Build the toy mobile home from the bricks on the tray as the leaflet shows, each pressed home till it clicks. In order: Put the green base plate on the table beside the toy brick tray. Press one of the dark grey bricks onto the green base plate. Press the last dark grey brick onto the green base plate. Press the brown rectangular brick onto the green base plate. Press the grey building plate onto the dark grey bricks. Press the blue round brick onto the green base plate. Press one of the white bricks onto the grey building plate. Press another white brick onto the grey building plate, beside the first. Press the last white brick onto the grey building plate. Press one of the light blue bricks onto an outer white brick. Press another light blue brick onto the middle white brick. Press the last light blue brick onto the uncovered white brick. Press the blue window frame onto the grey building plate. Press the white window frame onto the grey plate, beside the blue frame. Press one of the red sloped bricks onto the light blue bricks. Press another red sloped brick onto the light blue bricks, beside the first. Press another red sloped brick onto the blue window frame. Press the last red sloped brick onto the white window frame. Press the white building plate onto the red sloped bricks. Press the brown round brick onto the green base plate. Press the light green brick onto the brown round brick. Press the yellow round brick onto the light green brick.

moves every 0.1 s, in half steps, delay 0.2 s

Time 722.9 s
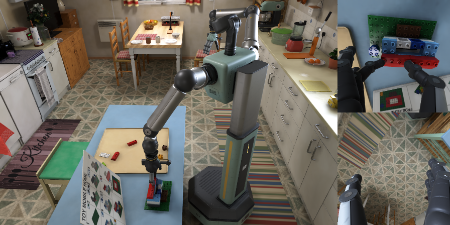C534 R586680748500600501424500435126t500425645i523574647m500574647r477574647e647598701 L473752466501600498490498401038t500529644i523421645m500474645r477422645e518619483

Lt500506501i500482489m500494501r500480488
Li500485490m500492501r500483489
Lt500506500i500489491r500489491
Lt500503500i500492494m500496500
hold
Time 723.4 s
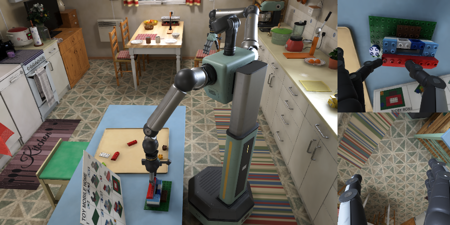C534 R586680748500600501424500435126t500425645i523574647m500574647r477574647e648598701 L474751466501600499490499401047t500533645i523404634m500469647r477402633e519617483

L502500499e488514497
L503488500r500499499
L505472503
L511464517
L513462536500504500500t500502500m500499500
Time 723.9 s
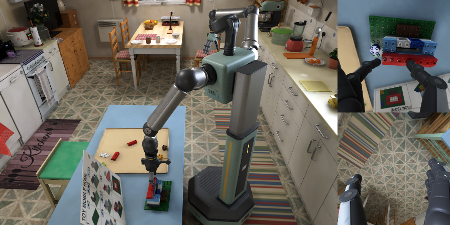C534 R586679748500600501424501435126t500425645i523574647m500574647r477574647e648598701 L473748466501600499490499401051t500535645i523397629m500466647r477398629e521616484

L515472554500524500500t500503500m500497500
L519484566502544499500
L520496571503558500500
L519502572501566502500
L519506572501570502500
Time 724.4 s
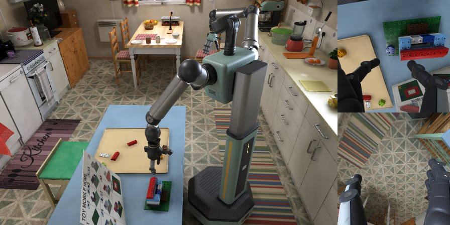C534 R586680748500600501424500435126t500425645i523574647m500574647r477574647e648598701 L477742481501600499461499408056t500537645i523397629m500464647r477398629e523607488

L514506573502570499500e465502510
L507508573502572499500
L497510574501572502500
L482510568501570502500
L468510563500570500500
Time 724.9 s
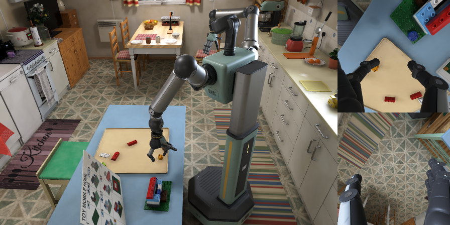C534 R586680748500600501424500435126t500425645i523574647m500574647r477574647e648598700 L479743499501600499415500447056t500537645i523397629m500464647r477398629e519605491

L457510552502568499500
L447510542502568499500
L439510536501570502500
L435508528501570502500
L433506522500570500500e439540513
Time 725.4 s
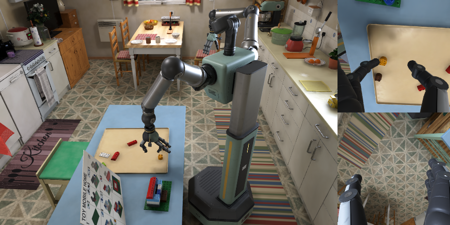C534 R586680748500600501424501435126t500425645i523574647m500574647r477574647e648598700 L467746515501600499401501511056t500537645i523397629m500464647r477398629e505608495

L432508521500570500500
L432508521500570500500
L432508521500570500500
L432506521501570502500
L435506521500570503500
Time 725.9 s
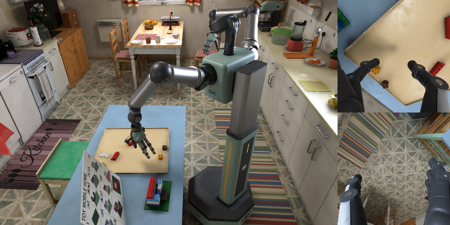C534 R586680748500600501424501435126t500425645i523574647m500574647r477574647e648598701 L447748521502600499430502572056t500537645i523397629m500464647r477398629e492615499

L435506521498570501500
L432508521498570501500
L432508521501568502500
L434508519501568502500
L434510519500556503500
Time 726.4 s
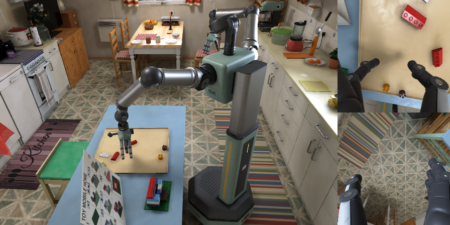C534 R586680748500600501424500435126t500425645i523574647m500574647r477574647e648598700 L427750527501600498490502599056t500537645i523397629m500464647r477398629e480623505

L441512519498540501500
L457514513498522501500
L472516510e474578513
L487516503498500501500e476560519
L500516497500498500500e482544516
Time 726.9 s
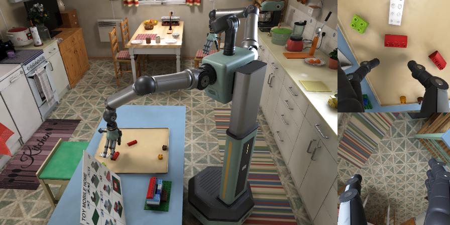C534 R586680748500600501424501435126t500425645i523574647m500574647r477574647e648598700 L410754532501600498528501596056t500537645i523397629m500464647r477398629e471637510

L508512497e487534513
Le492520509
hold
hold
hold
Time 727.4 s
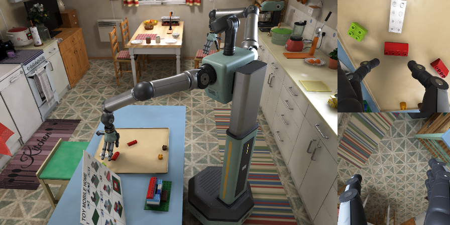C534 R586680748500600501424500435126t500425645i523574647m500574647r477574647e648598700 L407759533501600498528501596056t500537645i523397629m500464647r477398629e469645512

hold
hold
L519492495
hold
hold
hold
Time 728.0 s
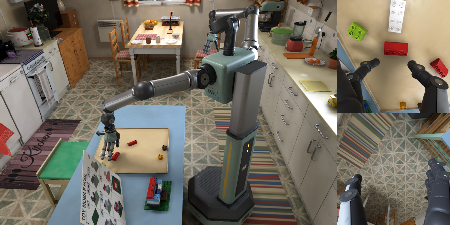C534 R586680748500600501424500435126t500425645i523574647m500574647r477574647e648598700 L407759533501600498528501596056t500537645i523397629m500464647r477398629e469645512

L516492495
L516494495
L515508493e490510513
L513522494502498503500e486514518
L513528497e486516518
L513526497501498502500
L513518494501498502500
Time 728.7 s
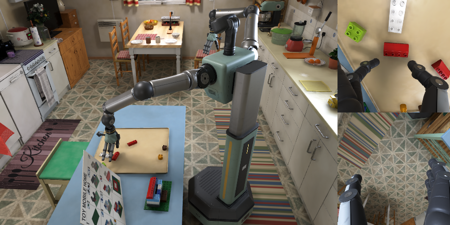C534 R586680748500600501424500435126t500425645i523574647m500574647r477574647e648598700 L407762533501600499527501596056t500537645i523397629m500464647r477398629e468645513

L512508493
L511498494
hold
L512490493
Lt500498500m500502500
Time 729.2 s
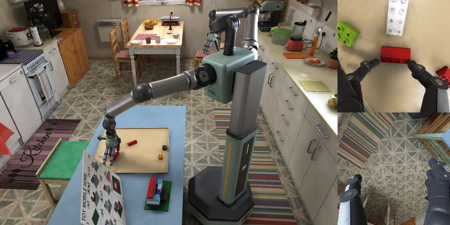C534 R586680748500600501424500435126t500425645i523574647m500574647r477574647e648598700 L407769533500600500526500596056t500537645i523397629m500464647r477398629e467649514

Lt500495500m500505500
Lt500491500m500509500
Lt500489500m500511500
Lt500498500m500503500
Lt500493499i500503503m500510498r500502502
Lt500493498i500506505m500512497r500504503
